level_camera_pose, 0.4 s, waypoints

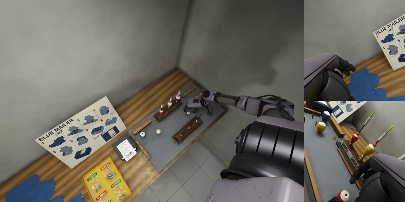R 268 902 433, -3 100 0, -96 -3 28, 23, tips 15 20 124, 23 72 126, 5 43 75, -11 40 66, -27 37 60. L -434 592 -174, 0 100 0, 81 0 -58, 96, tips 15 12 123, 26 -105 124, 5 -106 125, -16 -106 122, -40 -102 103. Base. Head -54 60. Camera 987, 0 87 50, 100 0 0
R567726358497600500404497528023t500500500i500500500m500500500r500500500l500500500 L392648207500600500581500442096t500500500i500500500m500500500r500500500l500500500 B500500500 E500500

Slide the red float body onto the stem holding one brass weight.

R567734358497600500404497528022r500499499
